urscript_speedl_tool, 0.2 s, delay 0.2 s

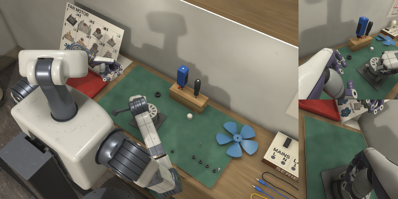R -89 1194 824, 8 100 4, -21 -2 98, 0, tips 18 35 107, 19 54 108, 7 44 64, -10 42 58, -22 41 52. L -194 1103 960, 39 71 -59, -84 0 -55, 22, tips 16 -21 106, 17 -72 108, 7 -43 74, -10 -40 66, -21 -39 60. Base. Camera 2085, -2 80 60, 100 2 0

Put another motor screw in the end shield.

speedl(in_tool([-0.001, -0.001, 0.017, 0.00, 0.00, 0.00]), a=5) # right
rq_move(255) # right
set_thumb([0.000, 0.000, 0.000]) # right
set_index([0.000, 0.000, 0.000]) # right
set_middle([0.000, 0.000, 0.000]) # right
set_ring([0.000, 0.000, 0.000]) # right
set_little([0.000, 0.000, 0.000]) # right
speedl(in_tool([0.000, 0.000, 0.000, 0.00, 0.00, 0.00]), a=5) # left
rq_move(197) # left
set_thumb([0.000, 0.000, 0.000]) # left
set_index([0.000, 0.000, 0.000]) # left
set_middle([0.000, 0.000, 0.000]) # left
set_ring([0.000, 0.000, 0.000]) # left
set_little([0.000, 0.000, 0.000]) # left
set_base([0.000, 0.000, 0.00])
